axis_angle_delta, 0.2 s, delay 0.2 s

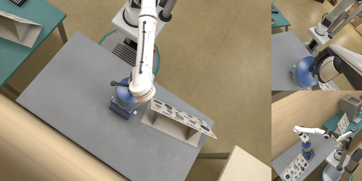R 534 248 1165, 17 4 -98, -94 -30 -17, 21, tips 20 44 176, 34 87 177, 9 87 177, -15 61 80, -31 60 73. Base. Camera 898 313 2263, -31 -3 -95, -52 84 14

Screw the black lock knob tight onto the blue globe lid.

position: -0.1 0.0 0.1; rotation: 0.03 0.01 -1.00 28.3; gripper: 0.6; thumb: 0.6 3.1 -1.2; index: -0.2 -1.3 -0.4; middle: -0.1 -1.0 -0.5; ring: 0.0 0.0 -0.1; little: 0.1 0.0 0.0
base: 0.0 0.0 0.0
